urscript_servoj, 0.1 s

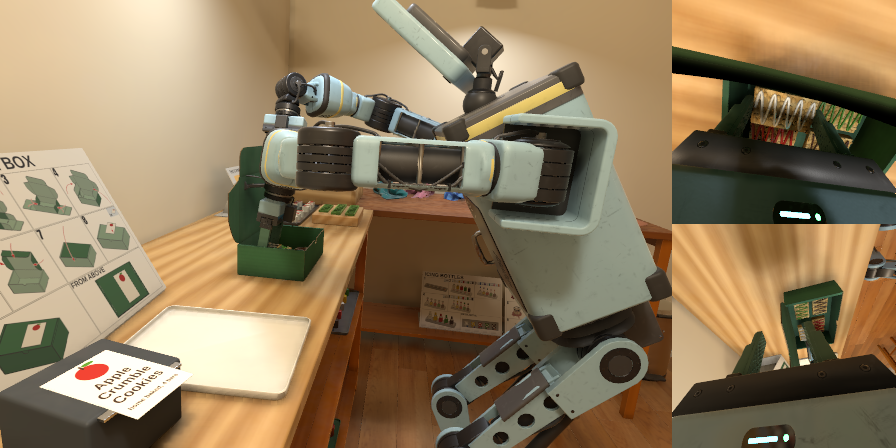R joints 141 32 -98 72 -61 84 -48, 610 -163 230, 4 33 -94, -100 3 -3, 54. L joints 122 20 -96 88 82 -81 69, 571 61 46, 17 0 -99, -1 -100 0, 79. Torso joints 362. Base. Camera 287 994 326, 13 -97 -22, -99 -15 5
servoj([2.4582, 0.5614, -1.7063, 1.2597, -1.0654, 1.4719, -0.8451]) # right
rq_move(129) # right
servoj([2.1252, 0.3409, -1.6700, 1.5400, 1.4390, -1.4187, 1.2040]) # left
rq_move(71) # left
set_torso([0.362])
set_base([0.000, 0.000, 0.0000])

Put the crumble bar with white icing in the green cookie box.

servoj([2.4570, 0.5614, -1.7067, 1.2595, -1.0655, 1.4712, -0.8456]) # right
servoj([2.1158, 0.3408, -1.7020, 1.5371, 1.4303, -1.3825, 1.2075]) # left
rq_move(77) # left
